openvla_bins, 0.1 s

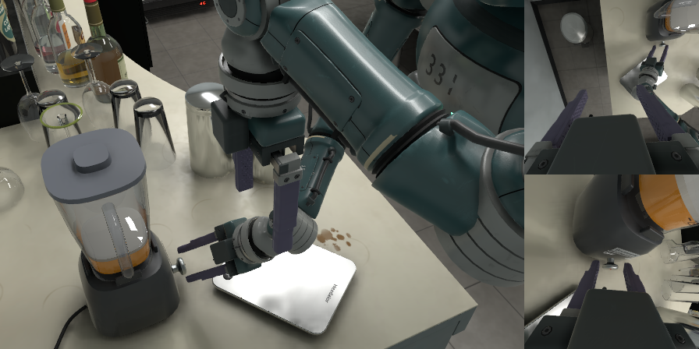R -123 150 891, -73 32 61, -31 -94 12, 39. L 0 34 526, 0 72 69, -42 -63 65, 80. Camera 797, 0 -72 -69

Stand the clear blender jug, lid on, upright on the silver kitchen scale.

129 125 121 118 119 130 109 128 128 128 128 128 128 255
